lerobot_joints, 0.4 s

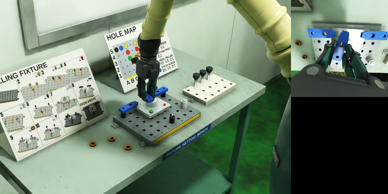R joints 137 6 -34 116 41 -30 -12, 579 -531 120, 1 -1 -100, -81 -58 0, 28. Torso joints 700. Camera 488 776 913, 6 -85 -53, -100 -9 3
{"j1.pos": 136.7, "j2.pos": 5.9, "j3.pos": -34.3, "j4.pos": 115.9, "j5.pos": 40.8, "j6.pos": -29.6, "j7.pos": -11.8, "grip.pos": 25, "t1.pos": 699.9}

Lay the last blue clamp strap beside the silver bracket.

{"j1.pos": 143.3, "j2.pos": 9.5, "j3.pos": -31.9, "j4.pos": 127.5, "j5.pos": 35.9, "j6.pos": -19.8, "j7.pos": -23.1, "grip.pos": 1, "t1.pos": 699.9}
